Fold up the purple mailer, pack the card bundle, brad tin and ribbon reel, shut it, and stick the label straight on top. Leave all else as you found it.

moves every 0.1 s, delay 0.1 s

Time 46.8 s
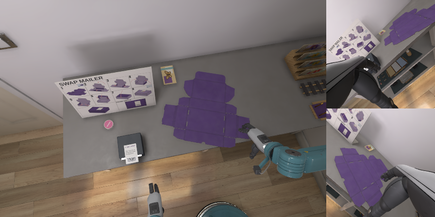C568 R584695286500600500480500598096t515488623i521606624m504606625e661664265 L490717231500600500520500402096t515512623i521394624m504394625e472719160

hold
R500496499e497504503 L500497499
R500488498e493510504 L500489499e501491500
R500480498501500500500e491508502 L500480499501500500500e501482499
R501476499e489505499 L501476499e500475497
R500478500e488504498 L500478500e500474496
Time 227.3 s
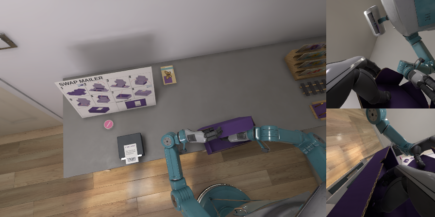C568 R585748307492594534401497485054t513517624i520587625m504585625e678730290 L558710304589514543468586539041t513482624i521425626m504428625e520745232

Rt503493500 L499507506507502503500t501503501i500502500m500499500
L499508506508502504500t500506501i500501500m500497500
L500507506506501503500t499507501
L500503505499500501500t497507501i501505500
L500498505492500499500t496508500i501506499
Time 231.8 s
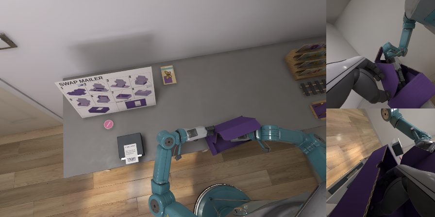C568 R586748307492594534401497485061t514507624i520580625m504586625e679730290 L550721302560578517425562479035t515481624i522434624m504427625e496729229

L508502507i501483501
Li500482501m500497501
L504502502
Li500485500
Li500486501
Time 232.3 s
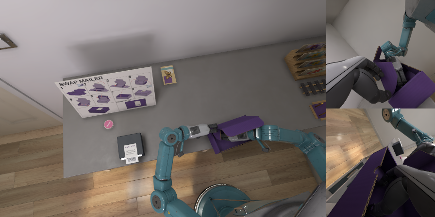C568 R586748307493594534401498486061t513507624i519579624m504586625e678730290 L553721305559579516424562480041t515481624i521425625m504425626e498728232

Lm500501499
Li501490500
Lm500501500
Li502494500
Li501495500
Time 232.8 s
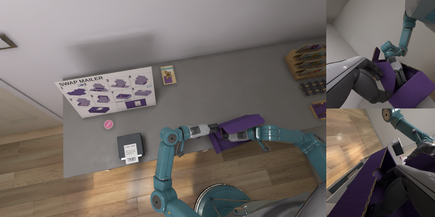C568 R586748307493594535401497486062t513507624i519582625m504586625e678730290 L554721305559579516424562480043t515481624i521420626m504426625e498728232

L499501501i501496501
L495500499i501497501
L494499495i501498501
L497500492i501500500
L501500491i501501500
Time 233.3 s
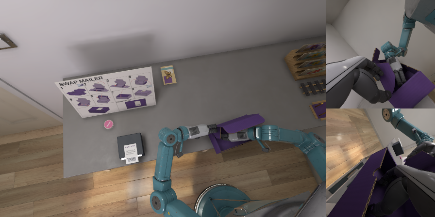C568 R586748307493594534401497486062t513507624i519582625m504586625e678730290 L552721304559579516424562480043t515481624i522420626m504426626e497728231

L502500491i500502499
L502500494
Li500501499
L500501501i500501500
hold
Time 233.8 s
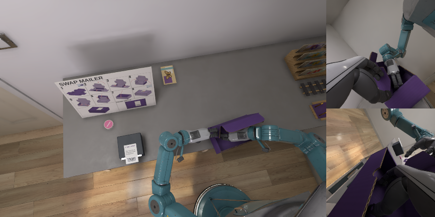C568 R586748307493594535401497486062t513507624i519582625m504586625e678730290 L553720299559579516424561480041t515481624i522424625m504426626e496729228

Li500501500
hold
hold
Li499500500
hold
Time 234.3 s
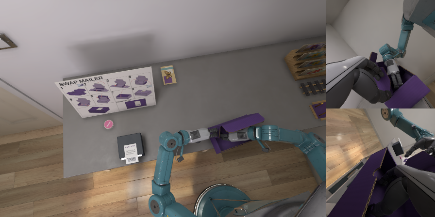C568 R586748307493594535401497486062t513507624i519582625m504586625e678730290 L553720299559579516424561480040t515481624i522425625m504426626e496729228

hold
hold
L503502499500495500500i500500501
L507503496500490500500
L509503494500489500500
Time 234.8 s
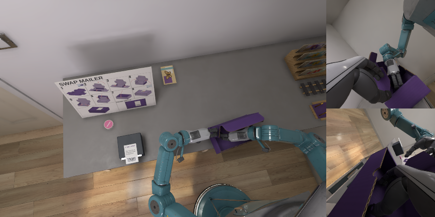C568 R586748307493594535401497486062t513507624i519582625m504586625e678730290 L553720299559579517424562479040t515481624i521426625m504426626e495730227

L511502495500491500500i501499500
L514501499500498500500
L517501503500506500500
L517501509500508500500m501496500
L514501513499506500500m501495500
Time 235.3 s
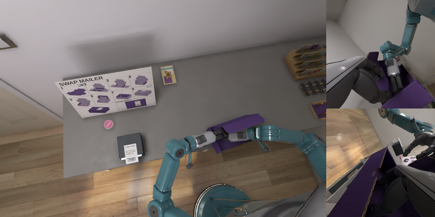C568 R586748307493594535401497486062t513507624i519582625m504586625e678730290 L559721297557579523427562471039t515481624i521425626m504429625e495732223

L510501514
L506501512m500496501
L503501508
hold
hold
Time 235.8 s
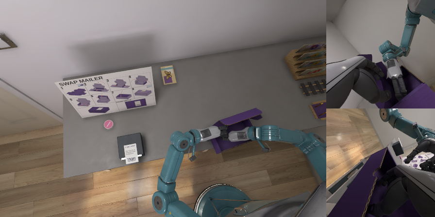C568 R586748307493594535401497486062t513507624i519582625m504586625e678730290 L565721303558579519425562475041t515481624i521425626m505425625e499732230

Lm499499500
L501501499t500503500i500497499m499496500e497498498
Rt502501501i502504501 L505499486500500500500t500508500i500492500m499489500
R501510501t502500501m500501500 L506496472t500514500i500487500m499482499
R501500501t502499500i502505501 L490497465t500517500i500484500m500477498
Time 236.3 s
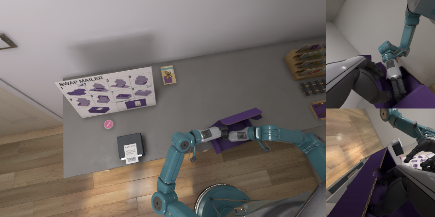C568 R586748307493594535401497486062t513507624i519582625m504586625e678729290 L565721302558579519425561475044t515482624i521424625m504423625e498731229

R501488501m500501500 L474500467t500518500i500483500m500483499
R500477500t501499500i502504500m500501500 L478500479t501515500i500487500m501490500
R500472500 L491500492500500500500i500492500m500497501
R500479500 L493500499499497503500m500500501
R500485499 L487498499498492506500
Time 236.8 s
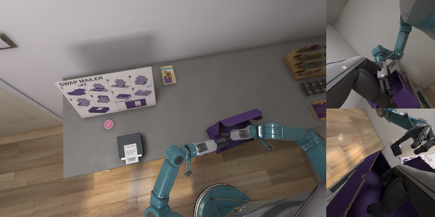C568 R586740307495594534401500486066t515506624i521588625m504587625e676725294 L559720287558579520425562475096t515508624i522399626m504397625e491732216

R503484496i500499500 L478495496496485511500
R507481494 L471494495495479515500
R511477491499501500500 L465494495494475518500
R515474489498502499500 L463494496494474519500
R521475488498502499500 L462494496494473518500
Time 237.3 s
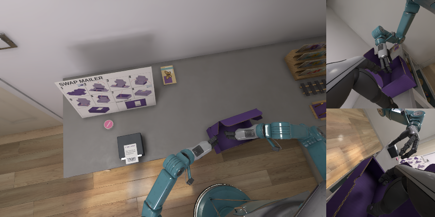C568 R589730305495594534401500486066t515506624i521587625m504587625e676721296 L545718286531591528426542448095t516509624i522399626m504398625e481719207

R526479490497502500500 L460495497494472516500
R531485493497503500500 L455498498495471510500
R534489497497503499500 L450500500497469504500
R537493500497503499500 L445502501498468500500
R539495503498504499500 L442503501499467497500
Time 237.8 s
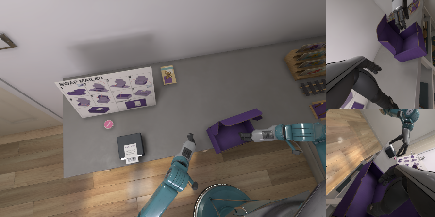C568 R604719300497596529400500491066t515506624i521587625m504587625e685715296 L520716285495597525457521412095t516509624i522399626m504398625e475705198

R539497504498504499500 L440503502500467496500
R537498505497503500500 L441503502501467496500
R532498505497503500500 L443503502501468496500
R526498504498503499500 L447503502500471496500
R518499502 L459503502500478497500
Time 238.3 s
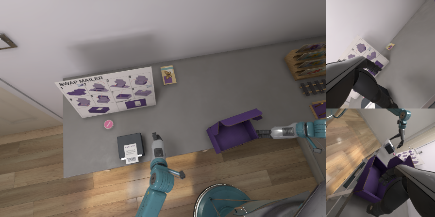C568 R622718301498597526400499497066t515506624i521587625m504587625e705712287 L491717286489597520511522403095t516509624i522399626m504398625e474698188

R512500501 L474503501500485498500
R506500501 L488501500500492499500
R502500501500501500500
L500501501
hold
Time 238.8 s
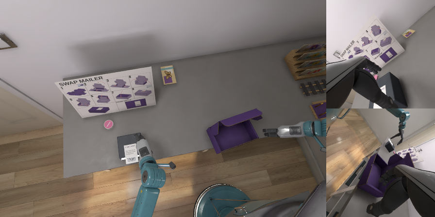C568 R629717302500597525400500499066t515506624i521587625m504587625e711710283 L475718286488598517541521411095t516509624i522399626m504398625e474700189

hold
hold
R500500499 L501500499
hold
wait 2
L500500500 B500500499
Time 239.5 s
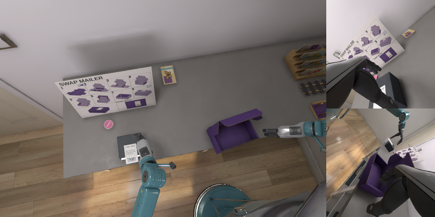C568 R629717302500597525400500499066t515506624i521587625m504587625e711710283 L476718286488598517540521411095t516509624i522399626m504398625e474700189

B503502492
B508505478
B513508463
B518511450
B522513440
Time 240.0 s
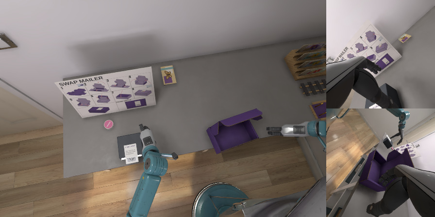C568 R634717303501597525400500506066t515506624i521587625m504587625e714710279 L480718297489598518535521408095t516509624i522399626m504398625e472700200

B524515433
B525515431
B525514433
B523513438
B519511446
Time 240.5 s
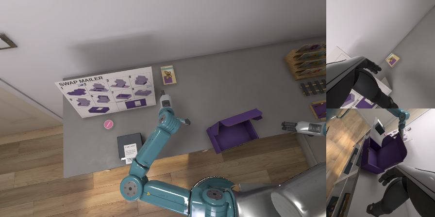C568 R652717305507597524405500530066t515506624i521587625m504587625e724710263 L501718338494598520511520403095t516509624i522399626m504398625e469700246

B515509458
L500499499 B510506472
B504503487
hold
hold
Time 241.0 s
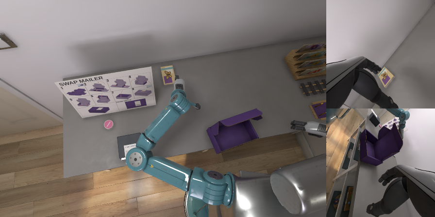C568 R663717305511597522410500544066t515506624i521587625m504587625e728710252 L518718358496598520497520402095t516509624i522399626m504398625e473700272

hold
hold
hold
L499501505501496499500
L497503511502491498500
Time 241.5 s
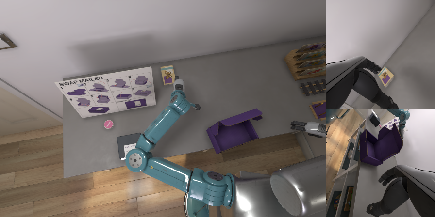C568 R662717304511597522410500543066t515506624i521587625m504587625e728710252 L517718358496598521498521402095t516509624i522399626m504398625e473700271

L494506520504483496500
L492508527506477494500
L491509532507473493500
L491509535507471493500
L491509535508470493500
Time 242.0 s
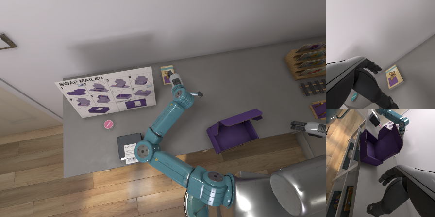C568 R662717304511597522410500543066t515506624i521587625m504587625e728710252 L514721372497596528536527411095t516509624i522399626m504398625e481710281

L492510534508469493500
L492510530507469492500
L494511525506470492500
L495512518506470492500
L497513513505470491500e531502521
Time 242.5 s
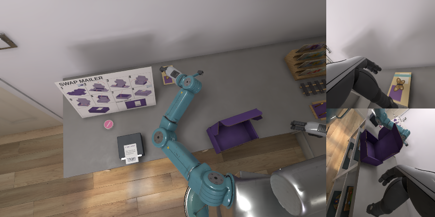C568 R662717304511597522410500543066t515506624i521587625m504587625e728710252 L510726387494593536578527443095t516509624i522399626m504398625e499719297

L498513510505470491500e531498520
L498513509504470491500e532496520
L499513508504472491500
L499512507504474491500
L499508505503481493500
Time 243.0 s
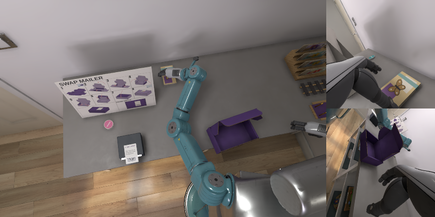C568 R662717304511597522410500544066t515506624i521587625m504587625e728710252 L509734393489591539599512500095t516509624i522399626m504398625e516718307

L499506503502488496500
L500503501501494499500
hold
L500500500
hold
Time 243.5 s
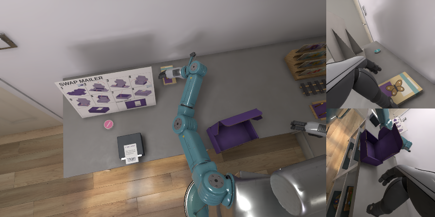C568 R662717304511597522410500543066t515506624i521587625m504587625e728710252 L508736394488591539598506517095t516509624i522399626m504398625e523715311

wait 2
L500508501497500499500
L499516502494499498500
L499522502494499498500
L500524502496500498500
L500520501498500499500
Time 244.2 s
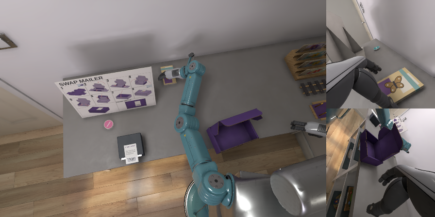C568 R662717304511597522410500543066t515506624i521587625m504587625e728710252 L508742395489594533598505517095t516509624i522399626m504398625e526714312

L500514500499500500500
L500507500
hold
hold
Lt500497500m500503500
Lt500494500i500501499m500505500
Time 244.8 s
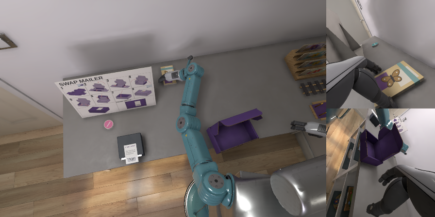C568 R662717304511597522410500543066t515506624i521587625m504587625e728710252 L508748395490594531598505517095t516509624i522399626m504398625e527715312

hold
Lt499494500i500501499m500505500
Lt499493500m500505500
Lt499493500m500505500
Lt499492500i500491497m500505500
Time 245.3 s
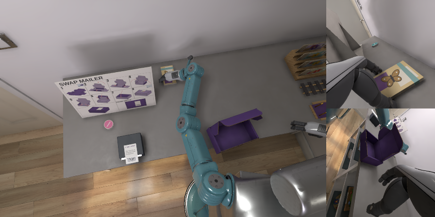C568 R662717304511597522410500543066t515506624i521587625m504587625e728710252 L508748395490594531598505517084t516503624i521405627m504403625e527715312

Lt499492500m500505500
Lt499492501m500505501
Lt499492500m500505500
Lt500495500i500497499m500502500
Lt500488500i500502501m500504500
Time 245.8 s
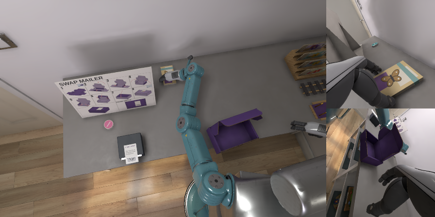C568 R662717304511597522410500543066t515506624i521587625m504587625e728710252 L508748395490594531598505517077t516496624i521401626m504408625e527715312

Lt500481500i500507502m500507500
Lt500480500i500508502m500508500
Lt500481499i500507501m500510499
Lm500511499
hold
hold
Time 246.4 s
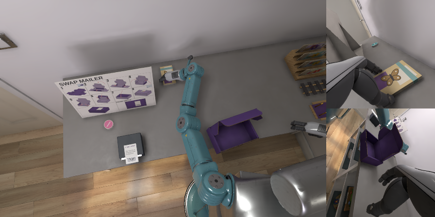C568 R662717304511597522410500543066t515506624i521587625m504587625e728710252 L508748395490594531598505517071t516492625i521406627m504407625e527715312

L499499500
L499494500
L499486499500501500500
L500480498500503500500
L500477494500508500500
L499477490500515500500t499482498i500501500
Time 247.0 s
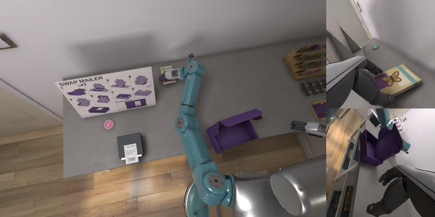C568 R662717304511597522410500543066t515506624i521587625m504587625e728710252 L508743394491595531599505515070t516492625i521408628m503407625e526714312

L499478484500522500500i499497499m502513499e463513480
L500478480500528500500e458512475
L502480479500531500500e460509473
L505482479500531500500e464506474
L507484480500531499500e468502476
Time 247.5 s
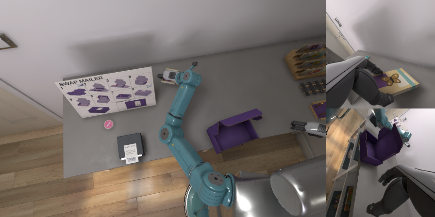C568 R662717304511597522410500543066t515506624i521587625m504587625e728710252 L509730385506594533594506467067t516490624i521412629m504405625e507720302

L509485481499531499500
L510485481500531500500
L510486481500531500500
L511487484500531499500
L513489488500531499500
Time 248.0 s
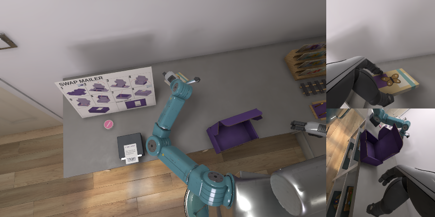C568 R662717304511597522410500543066t515506624i521587625m504587625e728710252 L515722374522595524561506421067t516490624i521412629m504405625e492720289

L515492492499531499500
L517493496499531499500
L517494499500529499500
L515495500501526500500
L512497500500520500500
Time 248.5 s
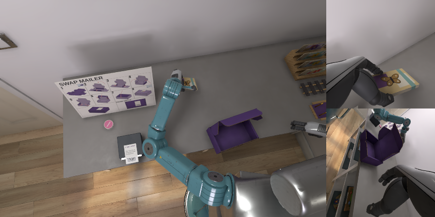C568 R662717304511597522410500543066t515506624i521587625m504587625e728710252 L524718370532594508509505401067t516490624i521412629m504405625e488717287

L508498500500513500500
L504500500500506500500
L501500500
hold
Lt498484499i500495499m501515500
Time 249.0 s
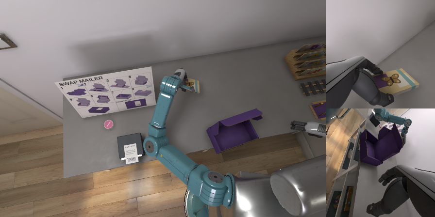C568 R662717304511597522410500543066t515506624i521587625m504587625e728710252 L526718370533595502493505400067t516490624i521412629m504405625e490716289

B499500501
B496498508
B489494521
L500499499 B481489536
B474485549
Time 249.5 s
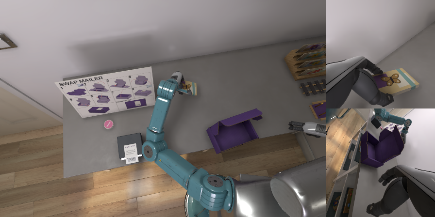C568 R659717304510597522408500539066t515506624i521587625m504587625e727710254 L521718363532595504497505400067t515490625i521411628m504404626e488717284

B468482559
B465479566
B464478569
B463478570
B465479567
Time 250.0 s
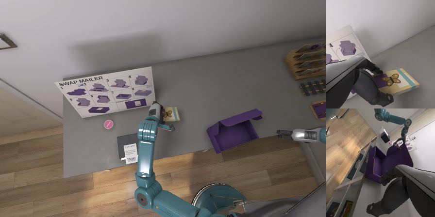C568 R643717296504597524401500516066t515506624i521587625m504587625e721710264 L494718321531594512521505402067t515490625i521411628m504404626e482716238

B468481561
B473484552
B479488541
B486492527
Lt500485499m501516499 B494496512
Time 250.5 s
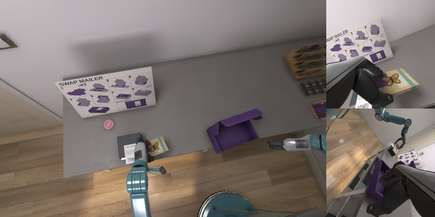C568 R631717287499597525400500496066t515506624i521587625m504587625e714710272 L481718281528594518541505409067t515490625i521411628m504404626e486717195

hold
hold
hold
hold
hold
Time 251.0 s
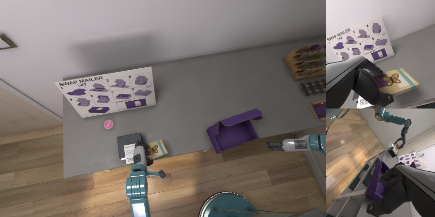C568 R631717287499597525400500495066t515506624i521587625m504587625e713710273 L480718279527595518542505409067t515490625i521411628m504404625e487717191

hold
L509500499500501500500
L520500498500503500500
L535500497500505500500
L548500497500506500500
L557499496500507499500t501485498
